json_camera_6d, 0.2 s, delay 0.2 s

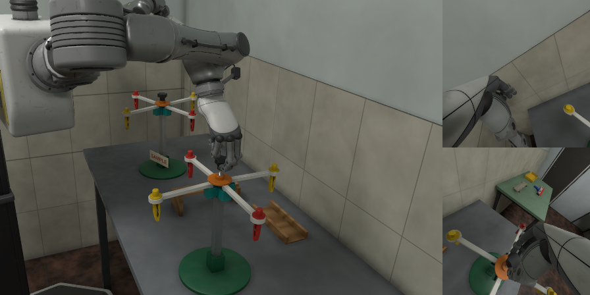R 3 28 914, -11 82 57, 46 55 -70, 26, tips 15 28 134, 26 70 135, 6 70 135, -11 47 60. L -176 -391 1613, -5 92 39, -80 19 -57, 104, tips 9 10 133, 25 -112 135, 7 -113 135, -11 -113 131. Base. Camera 705, 5 -92 -39
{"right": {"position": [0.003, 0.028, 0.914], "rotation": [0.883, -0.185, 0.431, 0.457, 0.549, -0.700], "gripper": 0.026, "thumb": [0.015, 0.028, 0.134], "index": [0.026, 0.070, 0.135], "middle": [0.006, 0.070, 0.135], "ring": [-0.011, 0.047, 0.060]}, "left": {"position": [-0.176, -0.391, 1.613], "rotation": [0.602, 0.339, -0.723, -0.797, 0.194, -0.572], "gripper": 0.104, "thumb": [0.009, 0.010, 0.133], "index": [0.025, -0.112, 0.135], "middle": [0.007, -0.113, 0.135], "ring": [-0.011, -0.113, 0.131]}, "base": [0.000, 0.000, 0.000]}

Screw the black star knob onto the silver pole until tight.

{"right": {"position": [-0.001, 0.033, 0.920], "rotation": [0.882, -0.215, 0.418, 0.465, 0.533, -0.707], "gripper": 0.011, "thumb": [0.016, 0.051, 0.127], "index": [0.024, 0.057, 0.131], "middle": [0.006, 0.060, 0.131], "ring": [-0.011, 0.047, 0.060]}, "left": {"position": [-0.176, -0.391, 1.613], "rotation": [0.602, 0.338, -0.724, -0.797, 0.194, -0.572], "gripper": 0.104, "thumb": [0.009, 0.010, 0.133], "index": [0.025, -0.112, 0.135], "middle": [0.007, -0.113, 0.135], "ring": [-0.011, -0.113, 0.131]}, "base": [0.000, 0.000, 0.000]}
